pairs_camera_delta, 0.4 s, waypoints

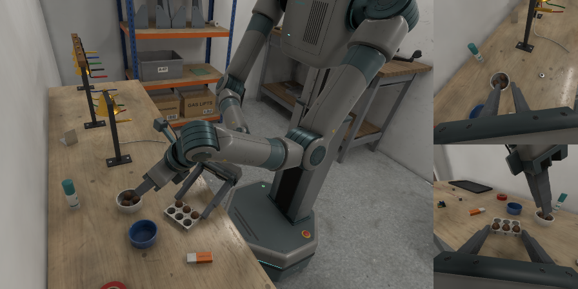R -71 172 730, -58 72 -38, -79 -40 46, 89. L -193 113 693, -61 46 64, 44 -48 76, 30. Camera 584, 9 -81 -57

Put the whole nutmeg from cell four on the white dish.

R: position x=+0 y=+2 z=+2 rotation rx=+0.2 ry=+0.2 rz=-0.1 grip=-10 | L: position x=+130 y=+37 z=-16 rotation rx=+0.0 ry=-2.4 rz=-3.7
